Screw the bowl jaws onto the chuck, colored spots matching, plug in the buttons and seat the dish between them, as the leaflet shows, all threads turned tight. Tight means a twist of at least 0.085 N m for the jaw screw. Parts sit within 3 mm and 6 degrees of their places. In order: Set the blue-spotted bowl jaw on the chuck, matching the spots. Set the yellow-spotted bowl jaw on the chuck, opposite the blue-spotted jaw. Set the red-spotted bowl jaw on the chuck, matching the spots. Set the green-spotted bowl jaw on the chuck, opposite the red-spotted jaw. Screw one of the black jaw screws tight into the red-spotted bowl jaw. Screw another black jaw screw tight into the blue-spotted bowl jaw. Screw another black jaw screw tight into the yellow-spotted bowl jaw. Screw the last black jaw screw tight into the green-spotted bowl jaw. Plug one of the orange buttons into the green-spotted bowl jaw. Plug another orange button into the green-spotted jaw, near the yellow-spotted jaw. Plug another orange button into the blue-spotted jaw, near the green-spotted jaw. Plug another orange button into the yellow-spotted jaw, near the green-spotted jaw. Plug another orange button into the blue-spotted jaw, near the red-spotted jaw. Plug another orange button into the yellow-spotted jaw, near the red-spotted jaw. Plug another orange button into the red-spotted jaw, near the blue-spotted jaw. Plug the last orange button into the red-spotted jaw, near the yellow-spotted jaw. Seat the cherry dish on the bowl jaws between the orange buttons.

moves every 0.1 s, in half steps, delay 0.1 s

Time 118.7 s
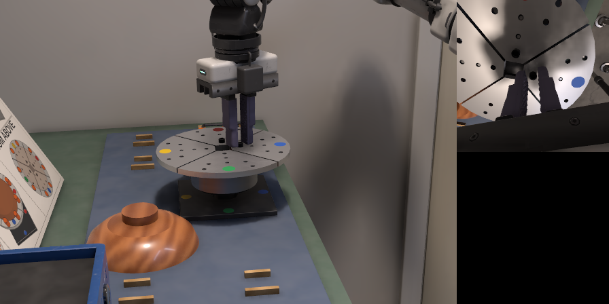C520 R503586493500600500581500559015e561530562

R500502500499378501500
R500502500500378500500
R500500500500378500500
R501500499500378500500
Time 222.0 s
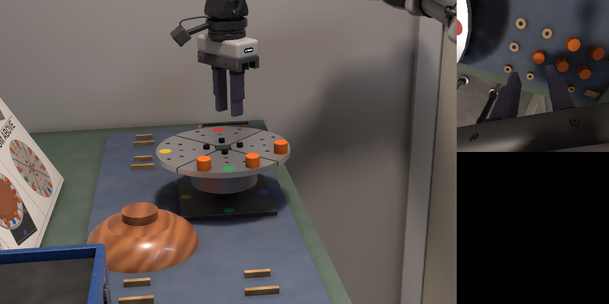C520 R499589539501600500438501579033e582539572

R497534503
R500514500
hold
hold
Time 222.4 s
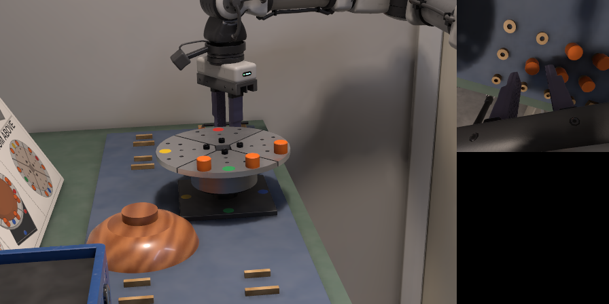C520 R499598540500600500438500579033e582543573

hold
R500508500
R500518500
R500526500
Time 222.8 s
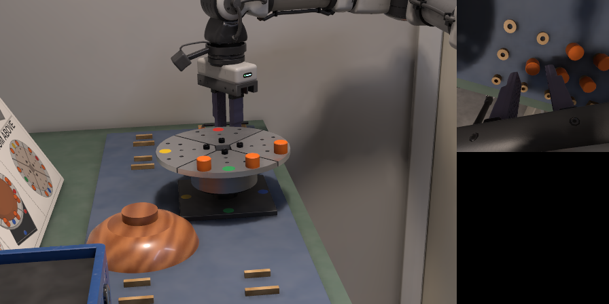C520 R499599540500600500438500579033e582543573

R499528499
R499526499
R500520500
R501512501
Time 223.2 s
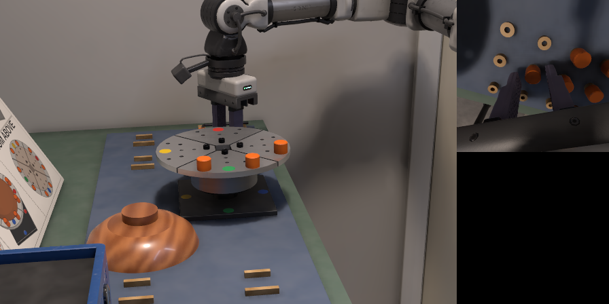C520 R499604540500600500438500579033e582546573

hold
R500500500
R500500500500500500477
hold
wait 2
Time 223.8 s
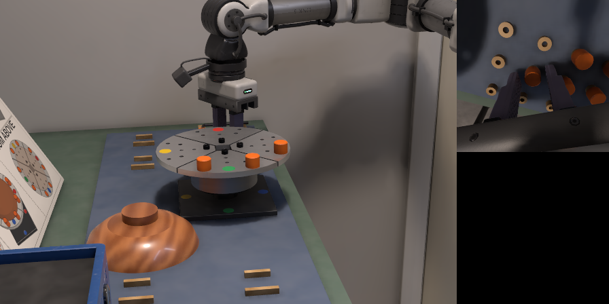C520 R499605540500600500438500579033e582546573

hold
hold
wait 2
R500486500
R499468499
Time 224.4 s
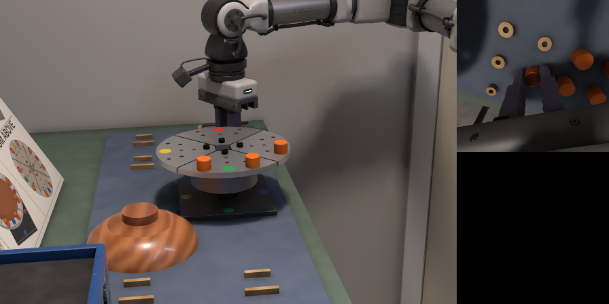C520 R499605540500600500438500579019e582546573

R497440494
R492418483
R483404458
R476408432
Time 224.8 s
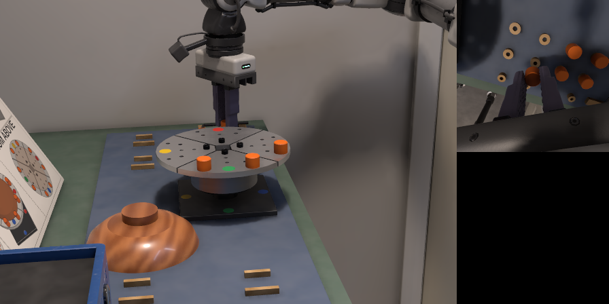C520 R498591538500600500438500579019e581541572

R466432406
R460460391
R456484380
R456496378
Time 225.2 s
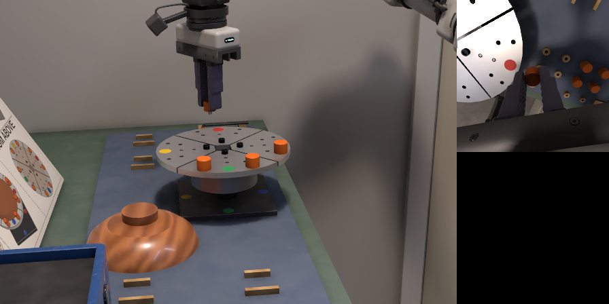C520 R491579518500600501438500579019e568532566

R456500378
R456500380e411498441
R460500391
R465504405
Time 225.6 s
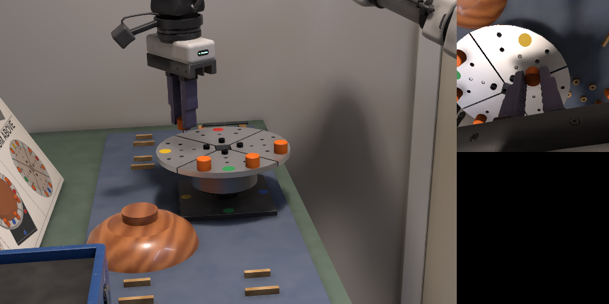C520 R482579494500600501438500579019e550529555

R477512437
R490520468
R498516491
hold
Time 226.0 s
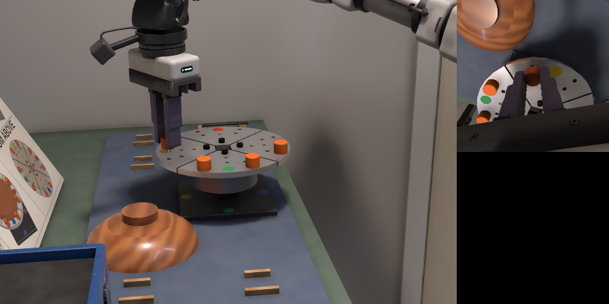C520 R478582483500600500438500579019e540530547

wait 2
R500502500
R500504500
R500508500
R500510500
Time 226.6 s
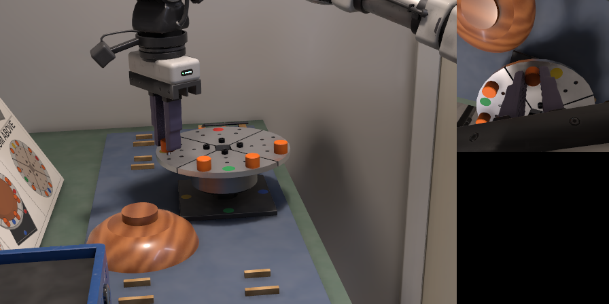C520 R478582483500600500438500578019e539530547

R500512500
R500510500
R500510500
R500510500
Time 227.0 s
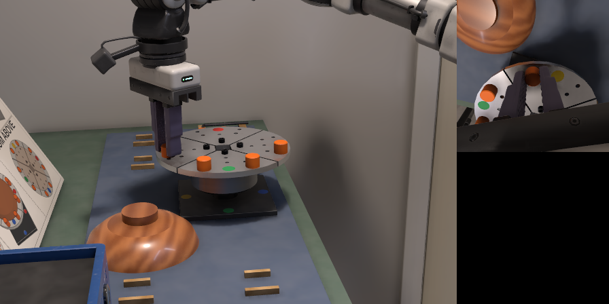C520 R478585482500600500438500578019e539531547

R500508500
hold
hold
R500502500500500500510
R500502500500500500507
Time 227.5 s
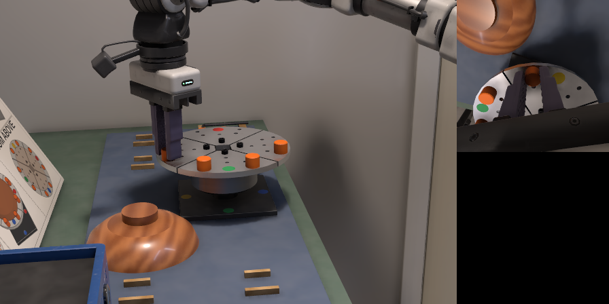C520 R478586482500600500438500578019e539532547

hold
hold
R500494500
R500482500
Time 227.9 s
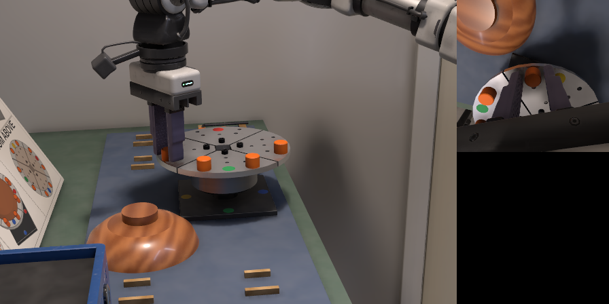C520 R478586482500600500438500578027e539532547

R501468513
R506458533
R510462564500500500507
R514480595
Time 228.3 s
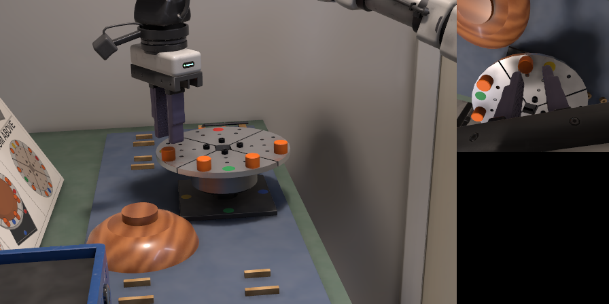C520 R478579487500600500438500578026e541529548

R516494615
R517500623
R517500623
R518500624
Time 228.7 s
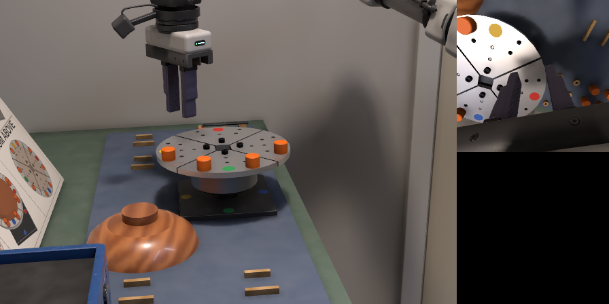C520 R482578510500600500438500578033e554530558

R517502623500500500500
R519506621
R516522615
R516546607
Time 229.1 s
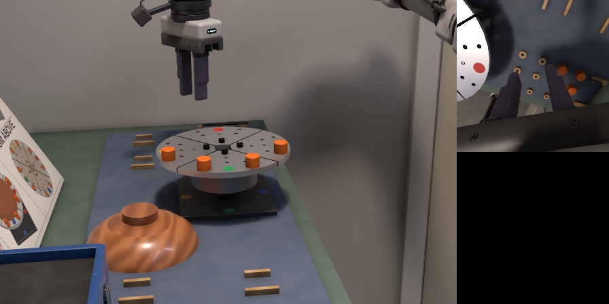C520 R485578535500600500438500578033e567532566

R512568584
R508580553
R504572526
R501552510
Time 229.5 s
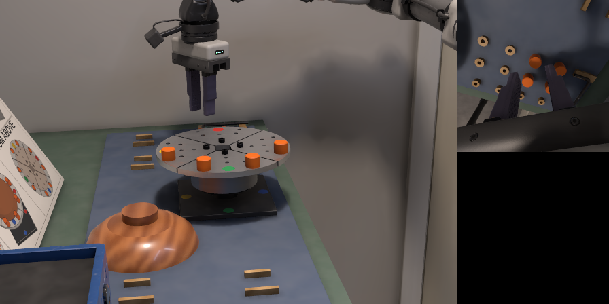C520 R488592550500600499438501578033e574539570

R500528503
R500512500
hold
hold
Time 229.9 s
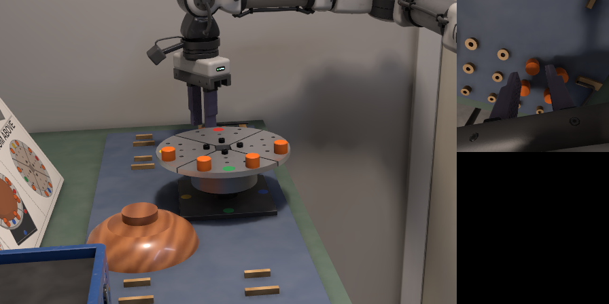C520 R488598550500600500438500578033e575543571

hold
R500508500
R501516499
R501526499
R500528500
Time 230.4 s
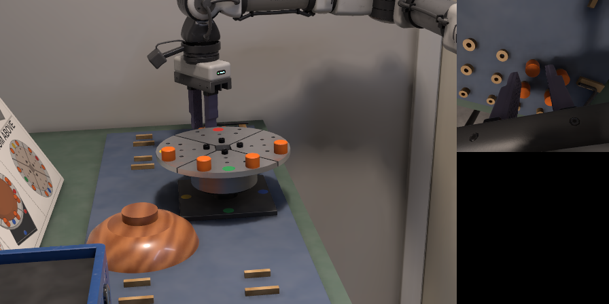C520 R488600550500600500438500578033e575544571

R500528500
R500522500
R500512500
hold
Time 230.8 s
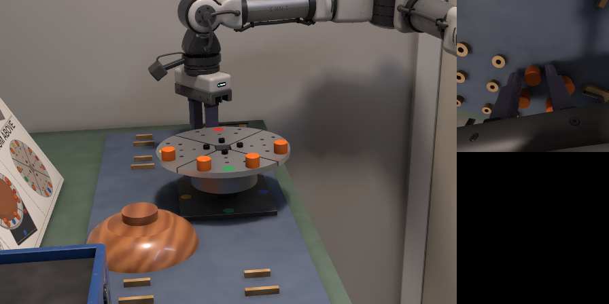C520 R488605550500600500438500578033e575546571

hold
R500500500500500500477
hold
hold
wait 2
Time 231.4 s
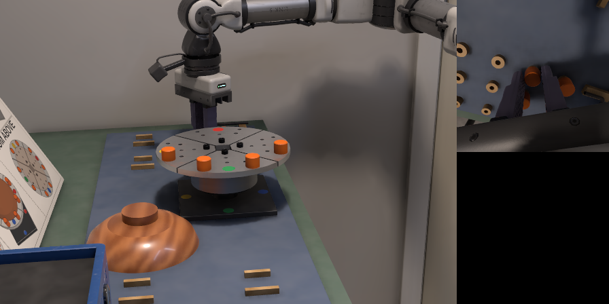C520 R488605550500600500438500578020e575547571

hold
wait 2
R500488500e500500500
R500472497e503492500
R502446496e501478499
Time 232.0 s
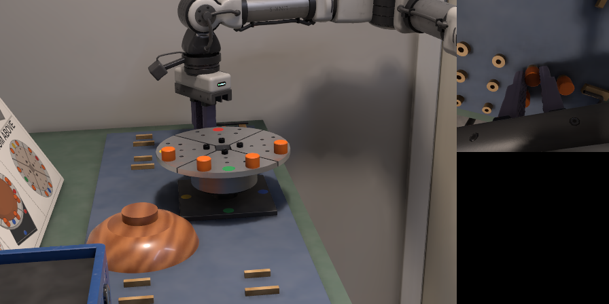C520 R488604550500600500438500578019e575547571

R506424489
R517410471
R529408449
R544426427
